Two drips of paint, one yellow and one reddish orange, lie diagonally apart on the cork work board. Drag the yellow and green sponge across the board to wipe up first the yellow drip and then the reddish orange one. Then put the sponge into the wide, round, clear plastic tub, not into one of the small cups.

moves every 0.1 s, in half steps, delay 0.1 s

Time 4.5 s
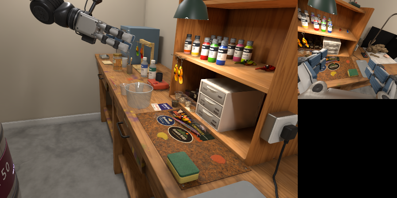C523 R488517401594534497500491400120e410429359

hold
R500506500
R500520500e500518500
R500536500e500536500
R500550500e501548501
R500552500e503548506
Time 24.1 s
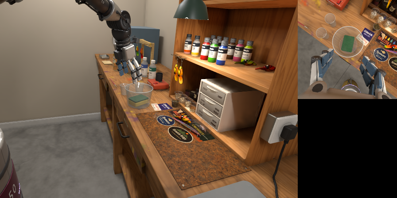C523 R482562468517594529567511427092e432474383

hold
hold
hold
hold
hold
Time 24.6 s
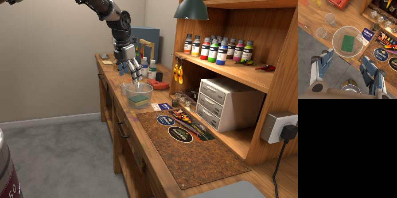C523 R482562468517594529567511427092e432474383

done
